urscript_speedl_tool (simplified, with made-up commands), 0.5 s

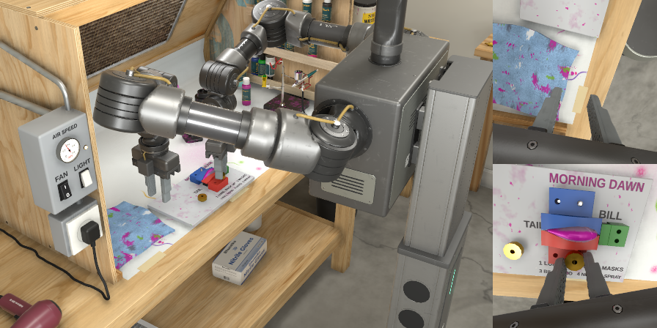R -76 968 1494, 0 100 0, 29 0 96, 24. L -215 880 1262, 0 100 0, 81 0 -58, 35. Base. Camera 1025, 0 53 85, 100 1 0

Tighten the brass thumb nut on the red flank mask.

right: speedl(in_tool([0.001, 0.000, 0.000, -0.01, 0.00, 2.25]), a=5)
right: rq_move(220)
left: speedl(in_tool([0.000, 0.000, 0.000, 0.00, 0.00, 0.00]), a=5)
left: rq_move(173)
set_base([0.000, 0.000, 0.000])
